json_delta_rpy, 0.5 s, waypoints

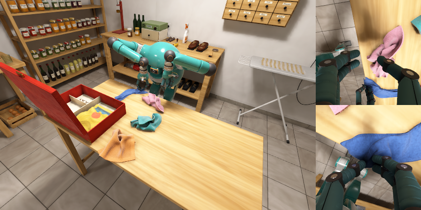R 400 28 22, 4 -6 -100, 57 -82 7, 12, tips 0 -14 145, 12 16 146, -12 15 146. L 443 273 139, -1 -1 -100, 99 -17 -1, 35, tips 0 27 145, 12 -25 147, -12 -26 147. Base. Camera 1271 660 714, -68 -37 -63, -51 86 5

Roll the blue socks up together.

{"right": {"position": {"x": 2.2, "y": 0.9, "z": -1.0}, "rotation": {"roll": -0.3, "pitch": -0.2, "yaw": -0.1}, "grip": 0.00, "thumb": {"thumb_x": 0.0, "thumb_y": 9.5, "thumb_z": 0.1}, "index": {"index_x": 0.0, "index_y": -7.2, "index_z": 0.1}, "middle": {"middle_x": 0.0, "middle_y": -8.6, "middle_z": 0.1}}, "left": {"grip": 0.27, "thumb": {"thumb_x": 0.0, "thumb_y": 0.3, "thumb_z": 0.0}, "index": {"index_x": 0.0, "index_y": 0.3, "index_z": 0.0}, "middle": {"middle_x": 0.0, "middle_y": -0.1, "middle_z": 0.0}}, "base": {"forward": 0.5, "left": -0.1, "turn_left": 0.0}}
